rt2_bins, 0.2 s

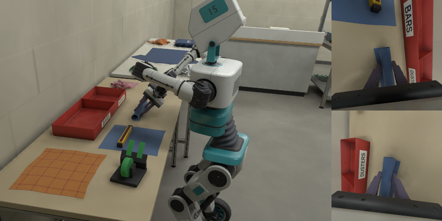R 531 -146 32, 62 17 -77, -74 -20 -64, 36. L 493 -12 31, 62 17 -76, 74 20 64, 37. Base. Camera -272 1360 770, 36 -84 -42, -91 -41 5

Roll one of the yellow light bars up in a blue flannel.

0 128 128 128 128 129 128 183 127 128 128 128 129 128 181 128 128 128
